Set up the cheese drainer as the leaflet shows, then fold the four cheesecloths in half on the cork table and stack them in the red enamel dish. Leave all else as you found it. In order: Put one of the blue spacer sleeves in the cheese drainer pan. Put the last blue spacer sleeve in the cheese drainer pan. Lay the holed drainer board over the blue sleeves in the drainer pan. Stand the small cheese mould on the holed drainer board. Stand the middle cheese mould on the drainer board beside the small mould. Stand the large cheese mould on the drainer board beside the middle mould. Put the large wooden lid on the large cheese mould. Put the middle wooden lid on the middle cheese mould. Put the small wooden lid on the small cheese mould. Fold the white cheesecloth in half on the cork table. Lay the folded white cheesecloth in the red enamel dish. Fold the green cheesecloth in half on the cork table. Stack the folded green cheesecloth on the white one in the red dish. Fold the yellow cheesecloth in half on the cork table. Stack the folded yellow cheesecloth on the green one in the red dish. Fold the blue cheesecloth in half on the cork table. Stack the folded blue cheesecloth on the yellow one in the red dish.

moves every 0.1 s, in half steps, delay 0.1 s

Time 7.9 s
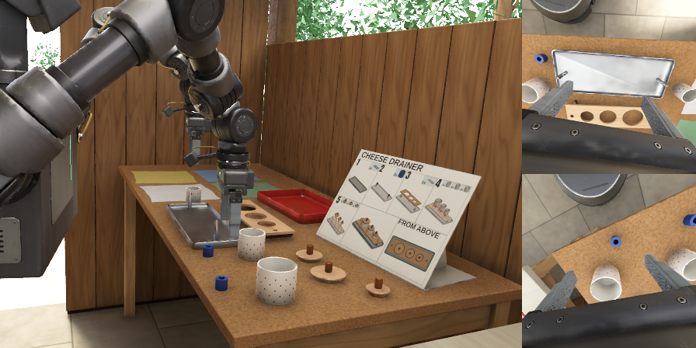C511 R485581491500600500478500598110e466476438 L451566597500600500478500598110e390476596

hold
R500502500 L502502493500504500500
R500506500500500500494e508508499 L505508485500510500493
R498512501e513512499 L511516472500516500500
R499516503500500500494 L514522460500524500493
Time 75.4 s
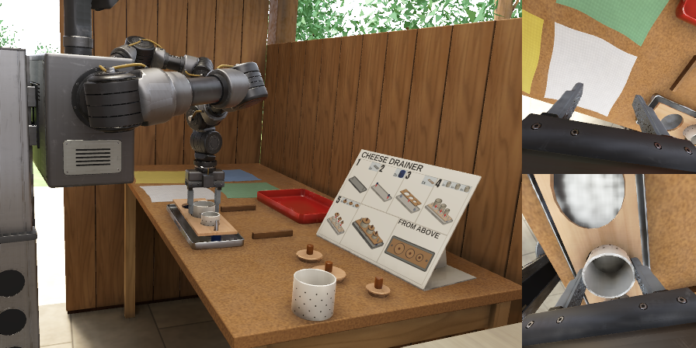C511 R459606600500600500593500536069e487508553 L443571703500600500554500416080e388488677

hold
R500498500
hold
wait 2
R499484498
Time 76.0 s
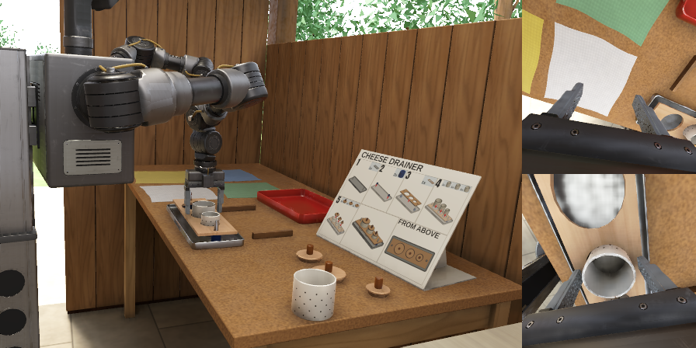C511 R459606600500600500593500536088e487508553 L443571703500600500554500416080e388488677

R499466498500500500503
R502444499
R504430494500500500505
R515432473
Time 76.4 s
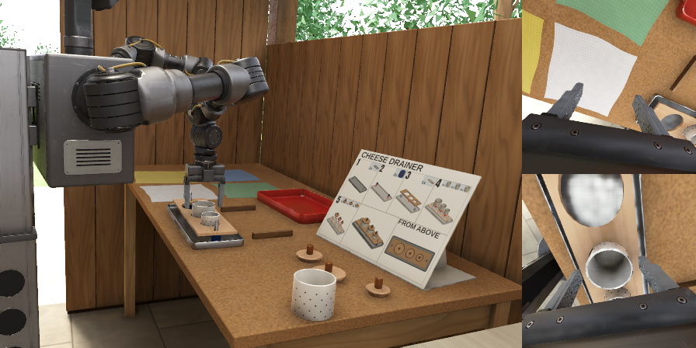C511 R459600600500600500593500536091e487504552 L443571703500600500554500416080e388488677

R529444448
R541468428e549464440
R547488417
R549500412
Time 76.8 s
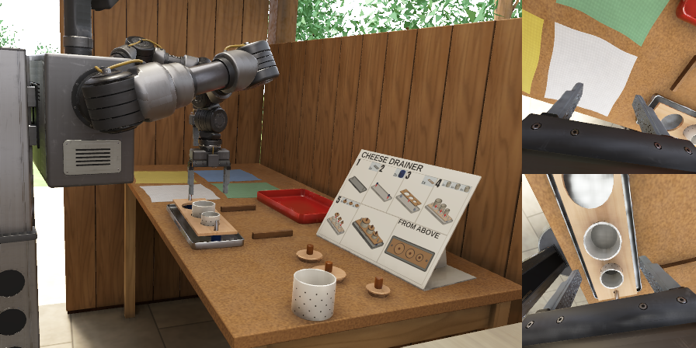C511 R464588591500600501593500536093e494495543 L443571703500600500554500416080e388488677

R549500412498500501504
R549500412
R549500412500500500505
R547500413
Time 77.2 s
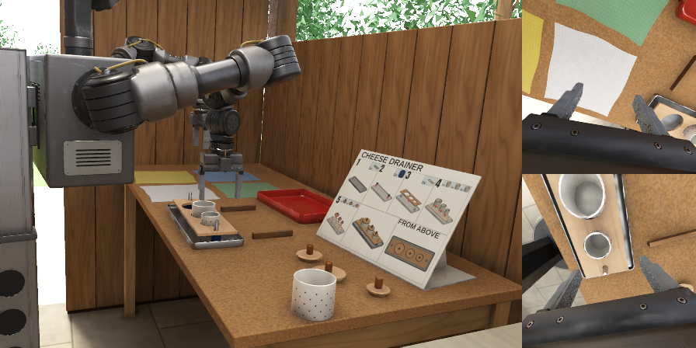C511 R474588573500600500593500536098e506493528 L443571703500600500554500416080e388488677

R548500415
R548500415e531492415
R549500412
R547500413498500501503
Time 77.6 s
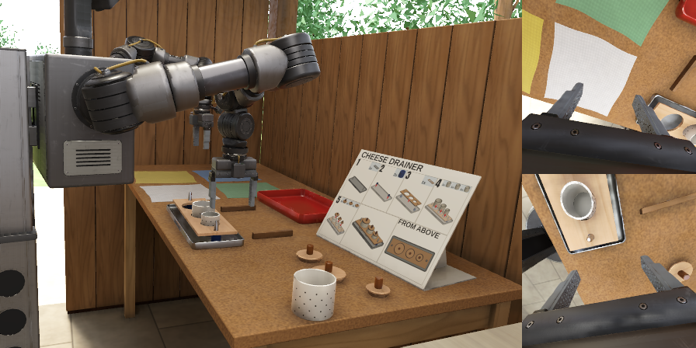C511 R484588556500600501593500536098e514492510 L443571703500600500554500416080e388488677

R549500412
R549500412
R550500414
R548500415e503500398
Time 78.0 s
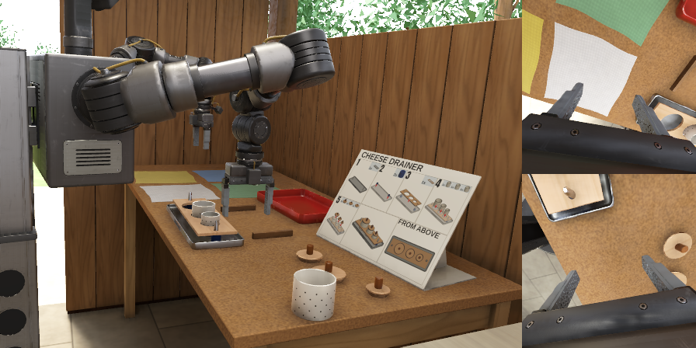C511 R494588538500600500593500536101e519493489 L443571703500600500554500416080e388488677

R548500415499500498503
R547500413
R549500412
R549500412
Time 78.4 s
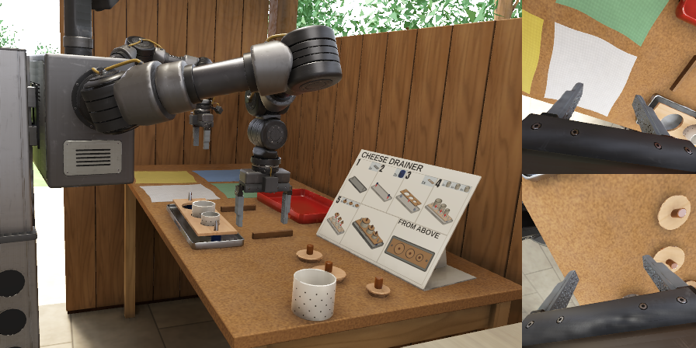C511 R503588523500600500593500536104e519494467 L443571703500600500554500416080e388488677

R547500413500500500503
R547498413e470508407
R548498415
R548500415
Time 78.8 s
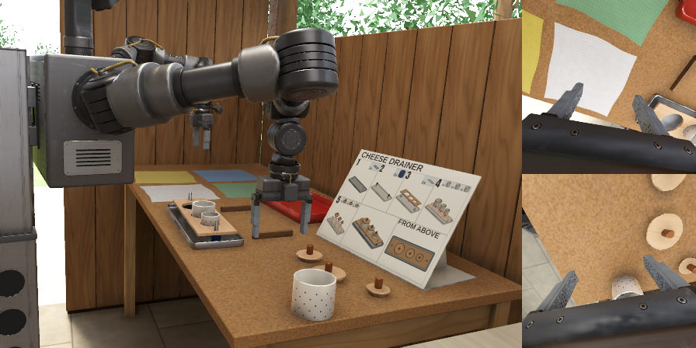C511 R514588502500600501593500536107e514497446 L443571703500600500554500416080e388488677

R548502415
R550502414
R548506415498500501503
R539532431
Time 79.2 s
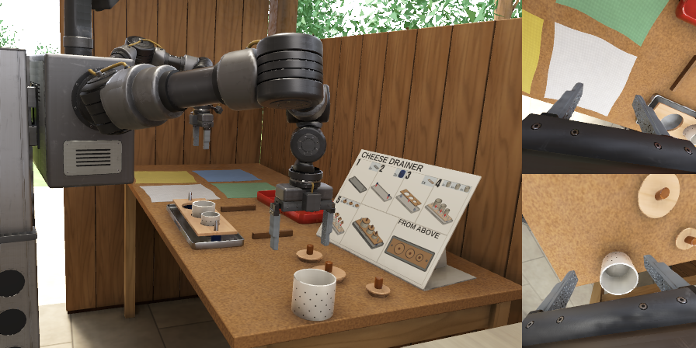C511 R524588485500600501593500536107e507501429 L443571703500600500554500416080e388488677

R528558450
R515570473e500524496
R505566491 Le503492497
R501552502e510520509
